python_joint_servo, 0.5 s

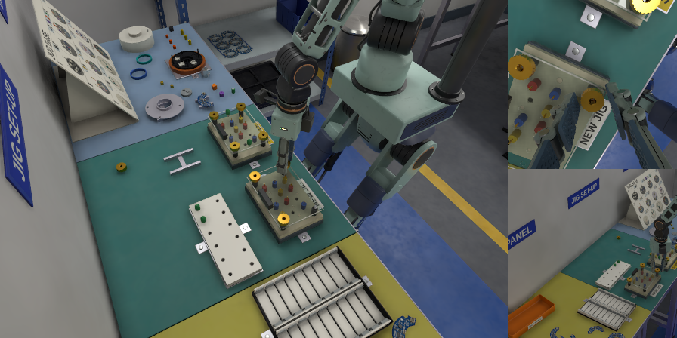R joints -33 20 -26 135 18 29 44, 361 55 86, 0 0 -100, -78 -63 0, 37. Torso joints 353. Base. Camera 724 527 756, -32 -56 -77, -87 49 0
arm.servo_j([-0.582, 0.342, -0.454, 2.349, 0.306, 0.499, 0.776])
arm.gripper.move(0.037)
torso.move(0.353)
base.move(0.000, 0.000, 0.000)

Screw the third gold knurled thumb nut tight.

arm.servo_j([-0.340, 0.319, -0.192, 2.343, 0.128, 0.491, -0.100])
